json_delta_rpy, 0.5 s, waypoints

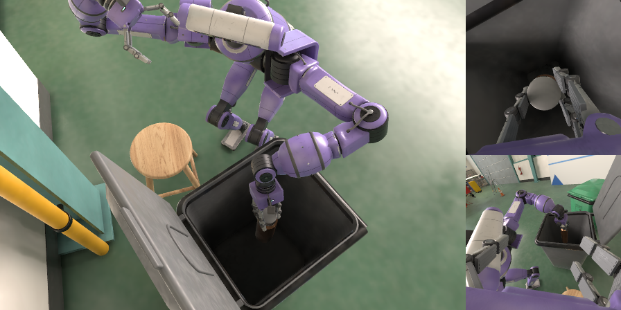R 410 -112 1154, 3 88 -47, 87 -25 -42, 128. L 592 361 723, 21 26 -94, 77 -63 0, 52. Camera 982 451 1966, -39 -23 -89, -49 87 -1

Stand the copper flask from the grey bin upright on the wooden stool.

{"right": {"position": {"x": -0.1, "y": -0.1, "z": 0.0}, "rotation": {"roll": 0.1, "pitch": 0.0, "yaw": 0.1}}, "left": {"position": {"x": 0.0, "y": 0.0, "z": 18.0}, "rotation": {"roll": -0.1, "pitch": 0.0, "yaw": 1.0}, "grip": 0.34}}
